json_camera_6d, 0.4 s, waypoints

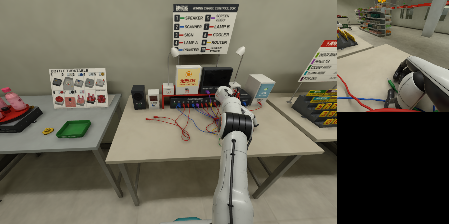R 546 79 923, 44 53 72, 51 52 -69, 22, tips 23 36 155, 24 97 157, 8 62 106, -14 57 94, -30 56 85. Base. Head -3 37. Camera 622, 0 -80 -60
{"arm": {"position": [0.546, 0.079, 0.923], "rotation": [0.740, -0.672, 0.039, 0.506, 0.518, -0.689], "gripper": 0.022, "thumb": [0.023, 0.036, 0.155], "index": [0.024, 0.097, 0.157], "middle": [0.008, 0.062, 0.106], "ring": [-0.014, 0.057, 0.094], "little": [-0.030, 0.056, 0.085]}, "base": [0.000, 0.000, 0.000], "head": [-0.051, 0.644]}

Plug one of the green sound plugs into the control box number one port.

{"arm": {"position": [0.546, 0.084, 0.927], "rotation": [0.740, -0.672, 0.038, 0.506, 0.518, -0.690], "gripper": 0.022, "thumb": [0.023, 0.037, 0.155], "index": [0.024, 0.097, 0.157], "middle": [0.008, 0.062, 0.106], "ring": [-0.014, 0.057, 0.094], "little": [-0.030, 0.056, 0.084]}, "base": [0.000, 0.000, 0.000], "head": [-0.051, 0.644]}
